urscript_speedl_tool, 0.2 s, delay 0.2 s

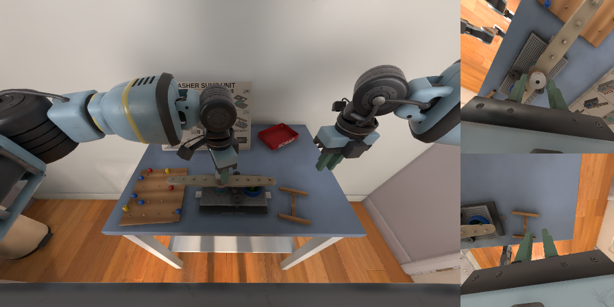R 262 327 270, 0 100 0, 99 0 11, 21. L -26 361 271, 0 100 0, -37 0 93, 41. Base. Head 0 46. Camera 489, 0 72 69, 100 0 0

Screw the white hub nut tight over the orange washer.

speedl(in_tool([0.000, 0.000, 0.000, 0.00, 0.00, 0.00]), a=5) # right
rq_move(207) # right
speedl(in_tool([0.001, 0.000, 0.002, 0.00, 0.00, -0.26]), a=5) # left
rq_move(161) # left
set_base([0.000, 0.000, 0.00])
set_head([0.00, 0.00])
